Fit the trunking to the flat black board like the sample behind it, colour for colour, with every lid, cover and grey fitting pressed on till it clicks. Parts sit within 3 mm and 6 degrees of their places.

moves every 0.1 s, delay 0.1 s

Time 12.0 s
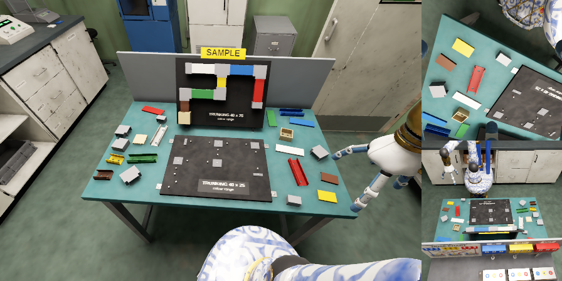C549 R595607307500600500401500513142t500418647i571541647m429541647e543532245

hold
R500502500t500506500i495497500m505497500
R500504500t500512500i490494500m510494500
R500504500t500511500i490494500m510494500
Rt500509499i491495499m509495499
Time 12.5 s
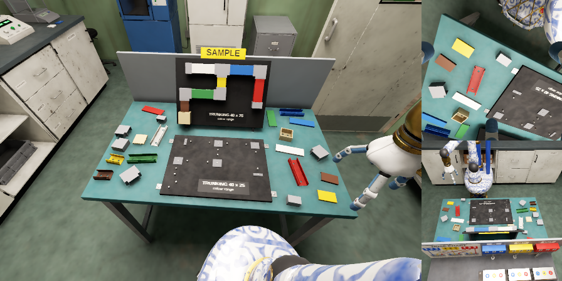C549 R595608307500600500401500513130t500427647i563536647m437536647e543532245

Rt500506500i491495500m509495500
R500500500t500505500i490495500m510495500
Rt500506500i490494500m510494500
Rt500507500i490494500m510494500
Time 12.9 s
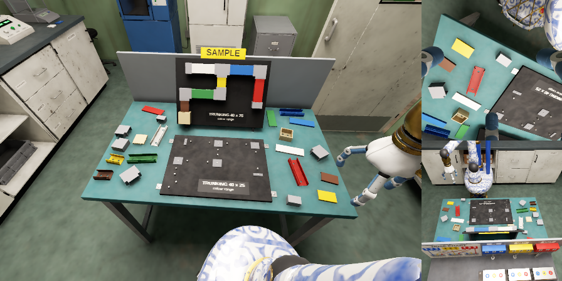C549 R595608307500600500401500513107t500435647i552530647m448530647e543532245

Rt500508500i490494500m510494500
Rt500508500i490494500m510494500
Rt500508500i490494500m510494500
Rt500508500i490494500m510494500 B502502501
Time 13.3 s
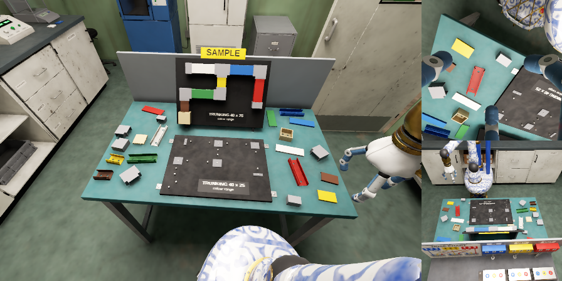C549 R595608307500600500401500513082t500445647i540523647m460523647e543532245

Rt500508500i496497500m504497500 B509508503
Rt500511500i496498500m504498500 B519518506
Rt500512500 B528528509
Rt500505499i490495498m509495498 B534534511
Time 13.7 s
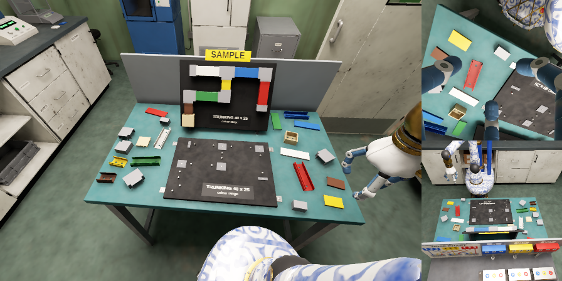C549 R595608307500600500401500513064t500457647i533519647m467519647e544532244

Rt500501500i499499500m501499500 B537536512
Rt500502500 B536535512
B530530510
B522521507
